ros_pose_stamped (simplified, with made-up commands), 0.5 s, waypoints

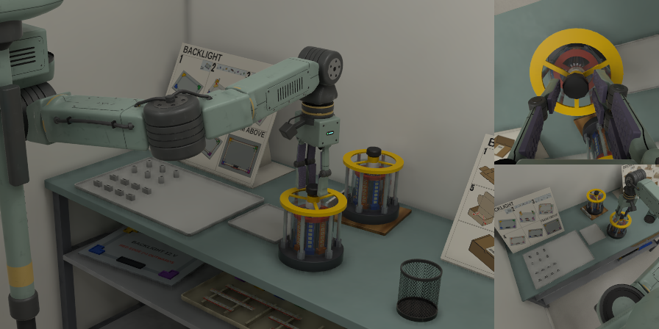R 646 -383 170, 0 -1 -100, 26 97 -1, 43. Camera -604 -1301 827, 70 61 -37, 67 -75 2
pose: {position: {x: 0.6464, y: -0.3830, z: 0.1697}, orientation: {x: 0.129, y: 0.992, z: -0.003, w: 0.001}}
gripper: {position: 0.0426}

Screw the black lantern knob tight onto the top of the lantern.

pose: {position: {x: 0.6462, y: -0.3834, z: 0.1701}, orientation: {x: 0.129, y: 0.992, z: -0.003, w: 0.001}}
gripper: {position: 0.0236}
